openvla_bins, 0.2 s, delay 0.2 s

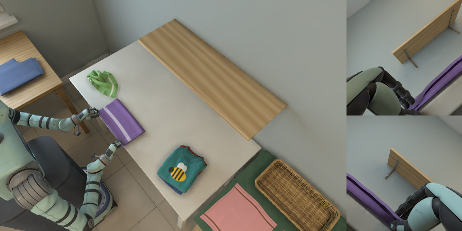R -292 153 1363, 55 -33 77, 39 -71 -58, 4, tips 13 21 105, 17 38 104, 3 38 105. L -459 -18 1467, 77 -10 63, -39 72 58, 11, tips 13 -11 105, 17 -34 102, 3 -37 105. Base. Camera 1276, 0 -51 -86

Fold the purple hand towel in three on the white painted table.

127 127 127 128 128 128 0 127 127 129 128 128 128 128 128 128 128 128 127 128 128 128 1 128 126 127 127 129 127 129 129 127 128 128 128
